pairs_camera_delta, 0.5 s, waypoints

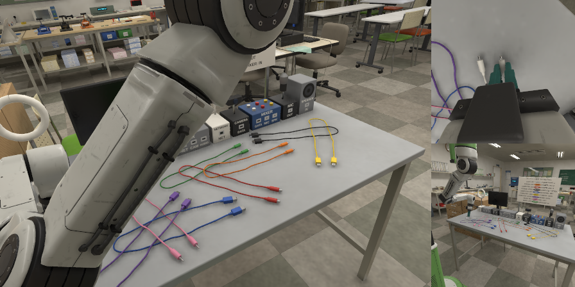R -367 253 676, -1 94 35, -94 -13 32, 12. Base. Camera 1371, -7 -85 -53

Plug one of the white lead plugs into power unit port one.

position x=-9 y=-56 z=+2 rotation rx=+1.7 ry=+24.3 rz=+15.0 grip=-12 | base forward=+0 left=+0 turn_left=+0.0
